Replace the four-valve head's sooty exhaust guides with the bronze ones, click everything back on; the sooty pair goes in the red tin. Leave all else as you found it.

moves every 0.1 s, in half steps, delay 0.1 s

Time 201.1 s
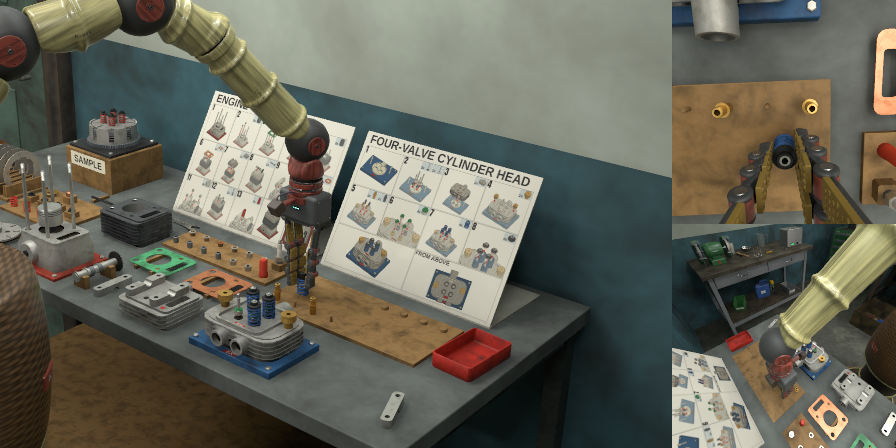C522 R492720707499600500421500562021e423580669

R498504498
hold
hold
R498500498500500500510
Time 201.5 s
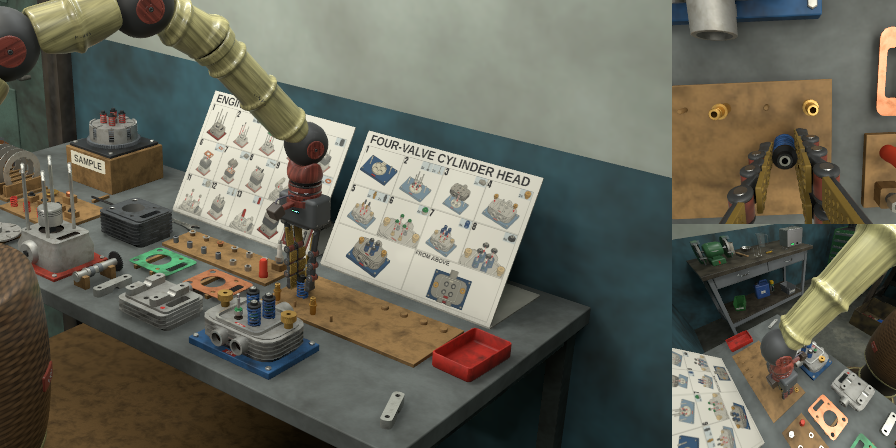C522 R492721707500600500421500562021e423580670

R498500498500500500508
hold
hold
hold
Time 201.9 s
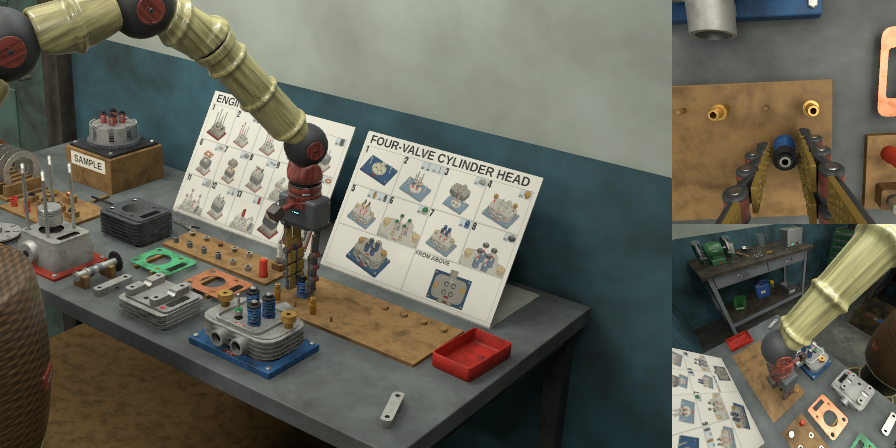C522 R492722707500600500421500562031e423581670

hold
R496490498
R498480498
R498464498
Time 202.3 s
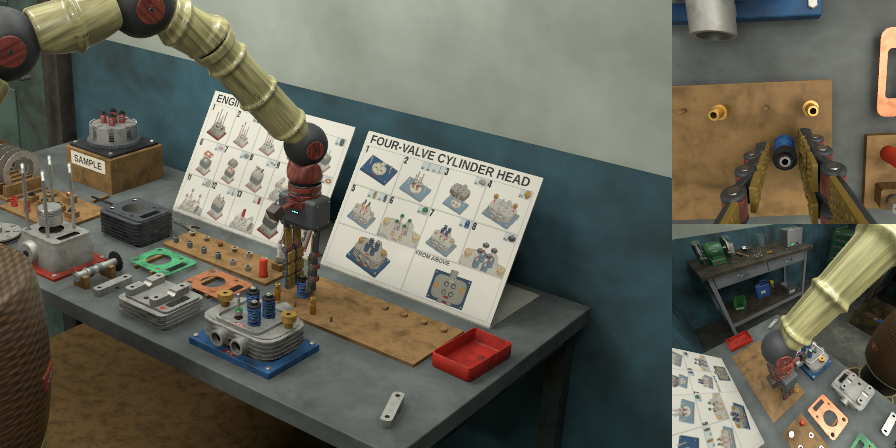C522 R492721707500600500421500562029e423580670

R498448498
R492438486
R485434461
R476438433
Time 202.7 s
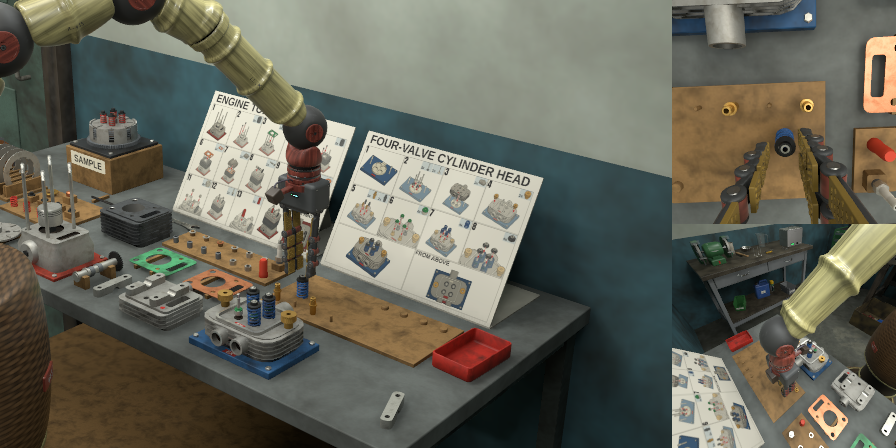C522 R491711706500600500421500562029e420575668

R469444415
R463454405
R461462401
R461468399
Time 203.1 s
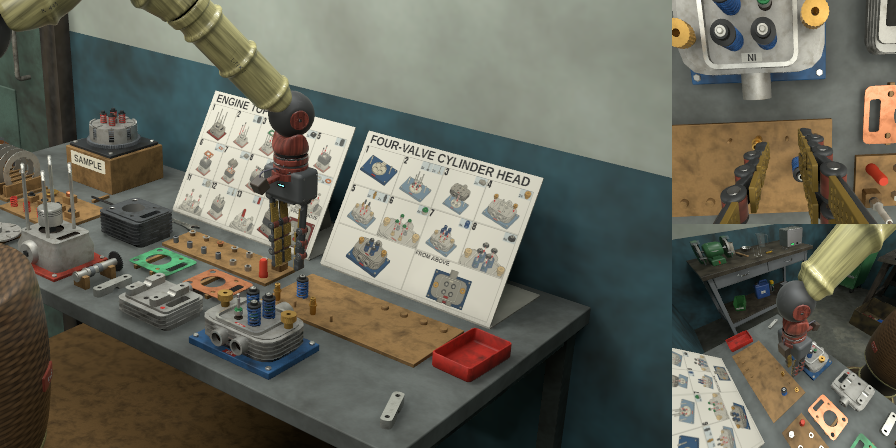C522 R485701689500600501421500562029e413563658

R463472397
R461476395
R461482395
R463494401
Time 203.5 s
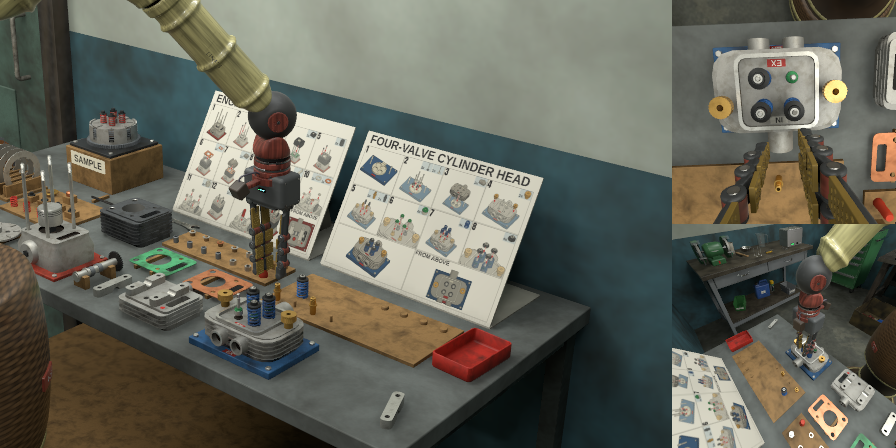C522 R478696669500600501421500562029e406554647

R467512413
R476530439
R489542470
R496546492
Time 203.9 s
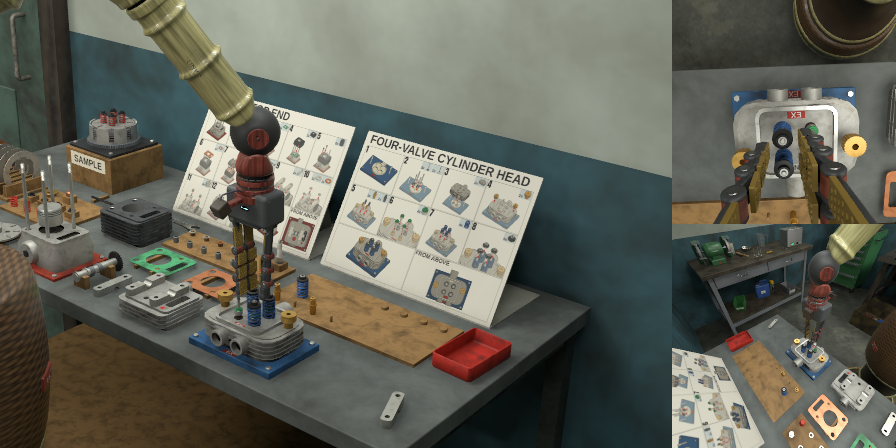C522 R472700654500600501421499561029e403551639

R498538498
R498524498
R498512496
hold
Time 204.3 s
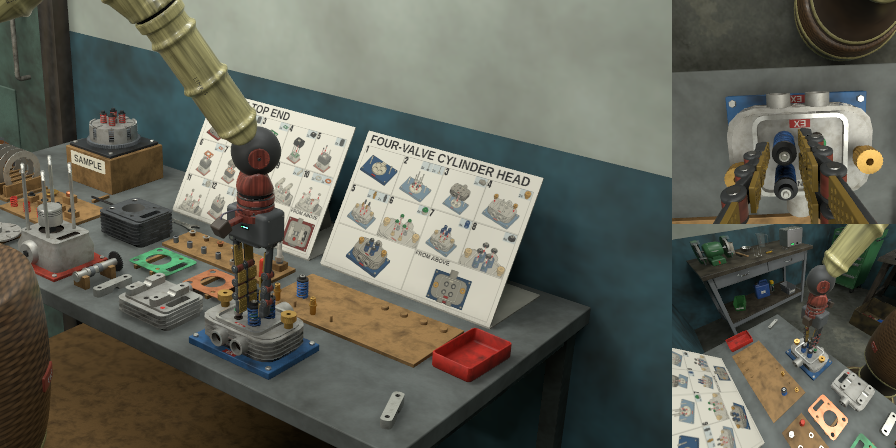C522 R472707654499600500421500561029e407555639

R498500498
hold
hold
R498498498500500500471
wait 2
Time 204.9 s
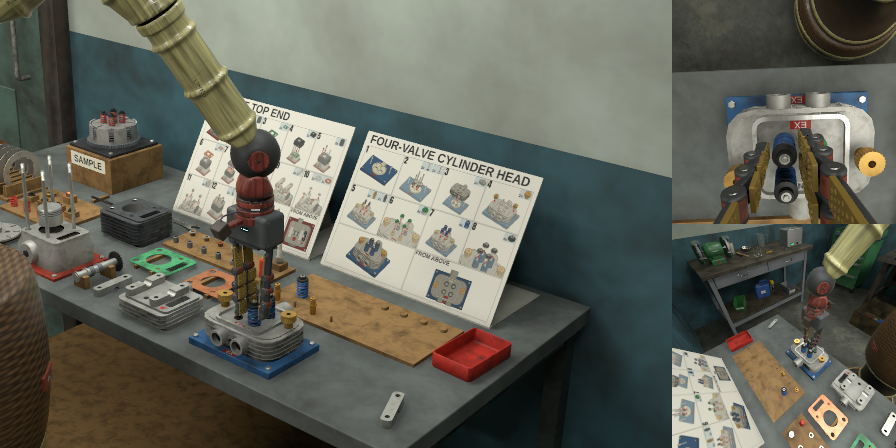C522 R472708653500600500421500562029e408556640

hold
hold
hold
hold
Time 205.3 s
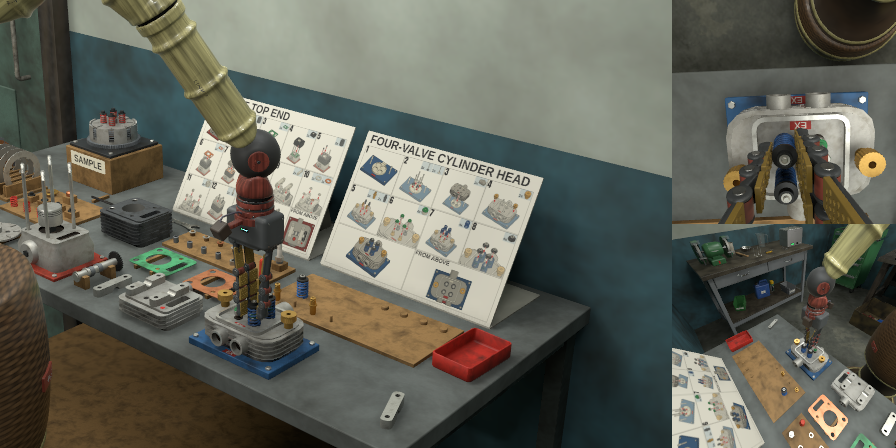C522 R472708653499600500421500562022e408556640

hold
hold
hold
R498494498
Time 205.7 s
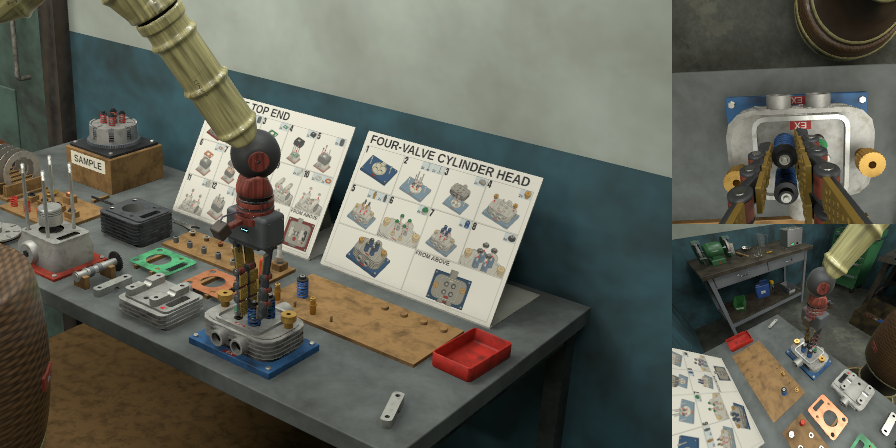C522 R472708653500600500421500562021e408556640

R498490498
R498484498
R498480498
R498468498
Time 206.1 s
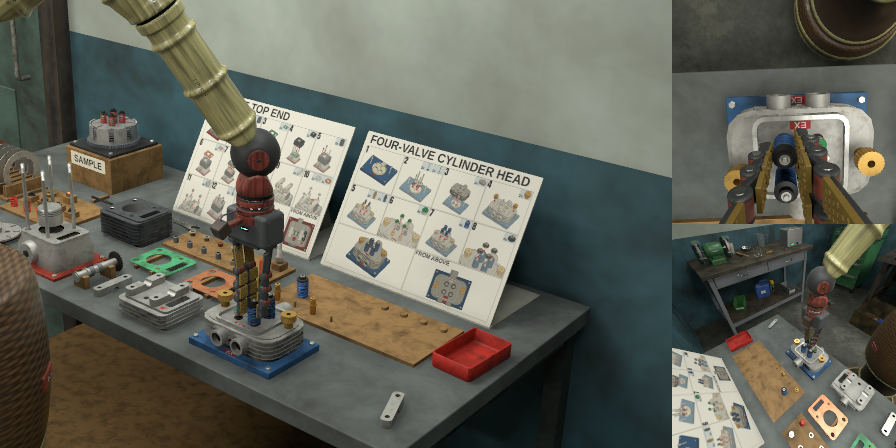C522 R472708653500600500421500562021e407556639

R496458498
R496450498
R498438500
R512440514
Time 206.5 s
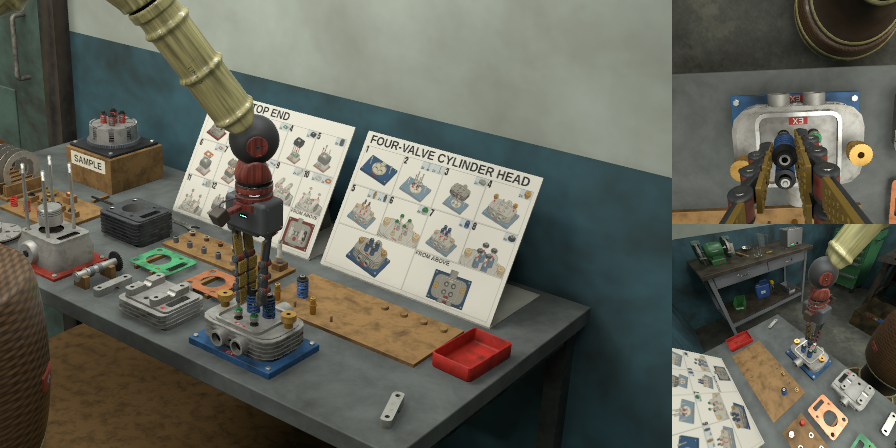C522 R472701653500600500421500562021e403552639

R533458543
R552486568
R559510582
R561526584
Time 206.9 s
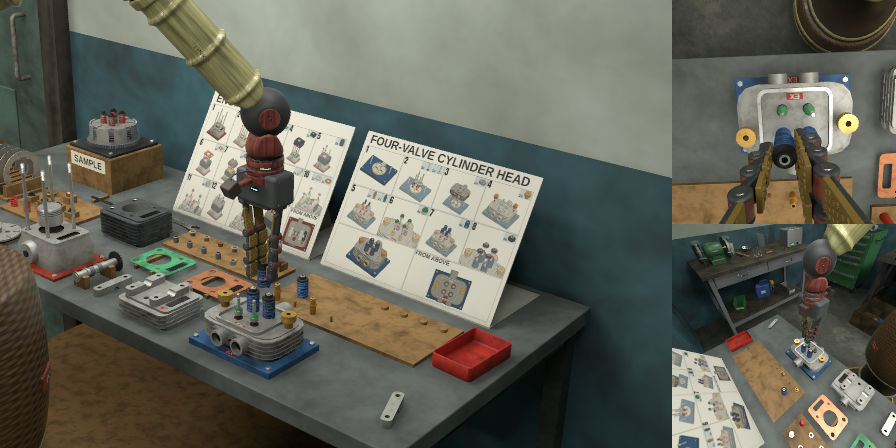C522 R478692661499600499421500562021e404551642

R559530582
R557534578
R555538578
R556546576
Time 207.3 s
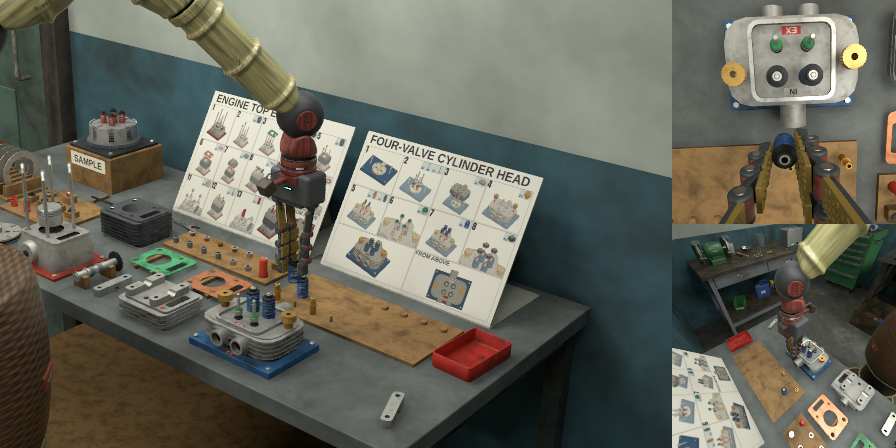C522 R491699678499600499421500562021e415561651

R554552576
R548554566
R536554549
R523548529
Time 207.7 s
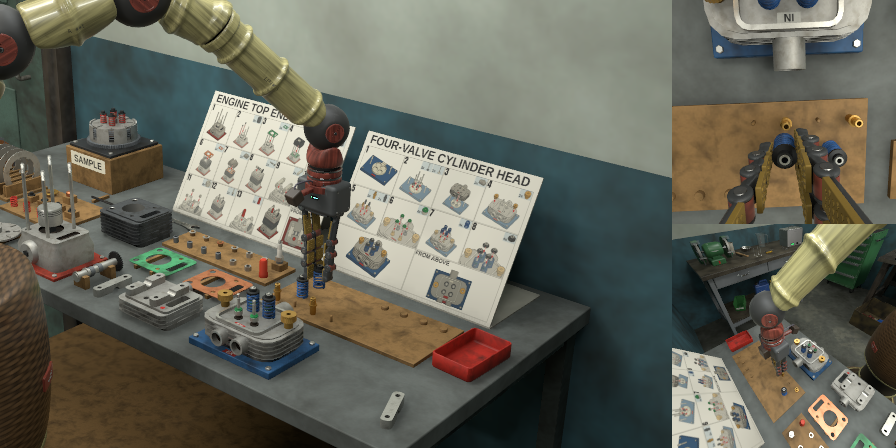C522 R502710693498600499421499562021e425576661

R508540510
R498530500
R496520496
R498512498
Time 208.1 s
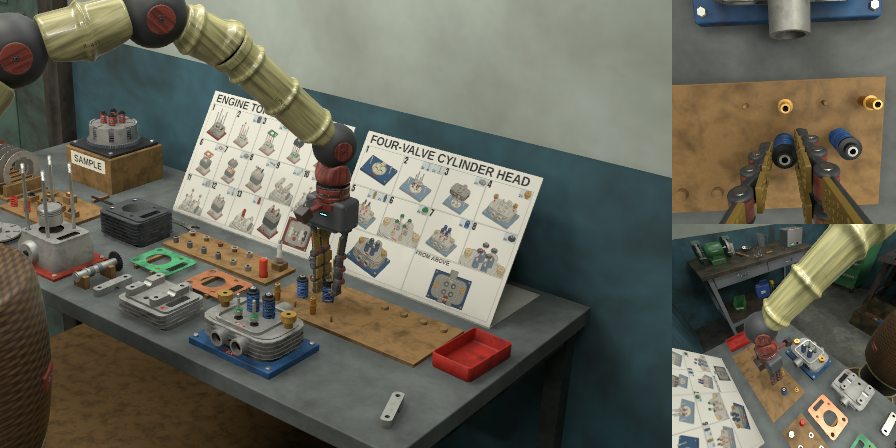C522 R505719697499600500421500562021e429583664

R500508498
R500504498
hold
hold
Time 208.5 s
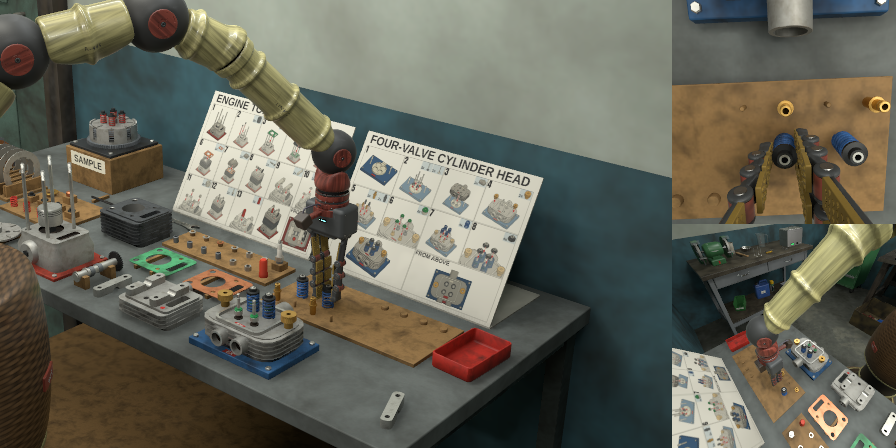C522 R505721697500600500421500562021e430585664

R498500498500500500510
R498500498500500500506
hold
hold
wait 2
